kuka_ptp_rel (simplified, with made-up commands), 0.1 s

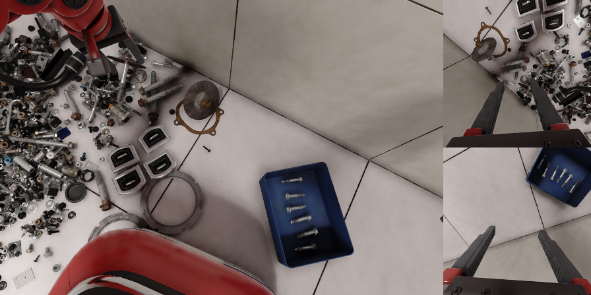R joints 23 7 32 30 72 -39 40, 454 -386 288, 8 -5 -100, 56 83 0, 80. L joints -3 6 31 25 61 -35 56, 549 289 247, 17 2 -99, -68 72 -11, 47. Torso joints 142. Camera 319 -5 728, 28 9 -96, 38 -92 2

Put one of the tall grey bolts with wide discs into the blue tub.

R: PTP_REL {A1 -0.01, A2 0.00, A3 0.00, A4 -0.02, A5 -0.04, A6 0.00, A7 -0.06}
L: PTP_REL {A1 -0.29, A2 -0.01, A3 -0.25, A4 -0.60, A5 -1.03, A6 0.70, A7 2.14}
L: GRIP(42.7)
